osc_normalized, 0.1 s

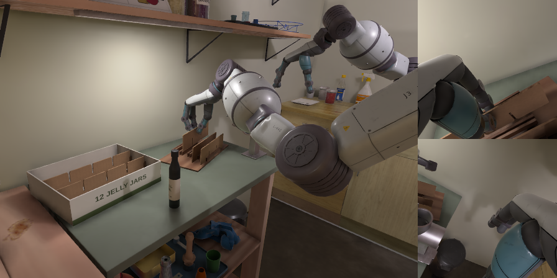R 698 -59 273, 0 0 -100, 100 0 0, 119, tips 21 -14 152, 30 130 154, 6 130 155. L 893 242 101, 8 3 -100, -91 -40 -8, 0, tips 22 -47 153, 30 -65 154, 5 -67 154. Base. Camera 160 853 408, 69 -64 -34, -66 -75 5

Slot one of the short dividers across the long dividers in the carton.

[0.000, 0.000, 0.000, 0.000, 0.000, 0.000, -1.00, 0.000, 0.000, 0.000, 0.000, 0.000, 0.000, 0.000, 0.000, 0.000, -0.011, 0.104, 0.094, 0.002, -0.003, 0.077, 1.00, 0.000, 0.000, 0.000, 0.000, 0.000, 0.000, 0.000, 0.000, 0.000, 0.000, 0.000, 0.000]
